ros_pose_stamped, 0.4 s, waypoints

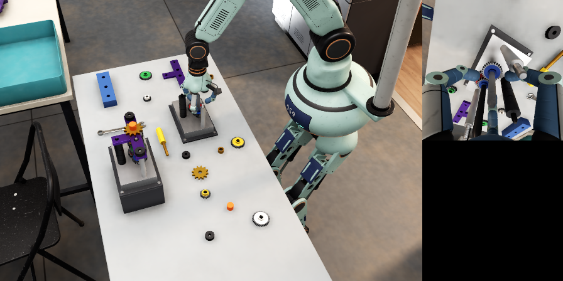R 392 -144 93, 0 0 -100, 98 -20 0, 48, tips 0 -32 133, 27 16 133, -28 16 133. Base. Camera 899 843 1147, -33 -58 -75, -87 49 1
pose: {position: {x: 0.3922, y: -0.1444, z: 0.0934}, orientation: {x: 0.773, y: 0.634, z: 0.001, w: 0.000}}
gripper: {position: 0.0479}
thumb: {thumb_x: 0.0000, thumb_y: -0.0324, thumb_z: 0.1330}
index: {index_x: 0.0271, index_y: 0.0156, index_z: 0.1326}
middle: {middle_x: -0.0278, middle_y: 0.0161, middle_z: 0.1328}
base: {forward: 0.0000, left: 0.0000, turn_left: 0.000}

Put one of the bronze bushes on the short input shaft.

pose: {position: {x: 0.3900, y: -0.1192, z: 0.1642}, orientation: {x: 0.789, y: 0.614, z: 0.002, w: 0.002}}
gripper: {position: 0.0311}
thumb: {thumb_x: 0.0000, thumb_y: -0.0221, thumb_z: 0.1331}
index: {index_x: 0.0203, index_y: 0.0111, index_z: 0.1326}
middle: {middle_x: -0.0199, middle_y: 0.0120, middle_z: 0.1328}
base: {forward: -0.0002, left: 0.0000, turn_left: 0.000}
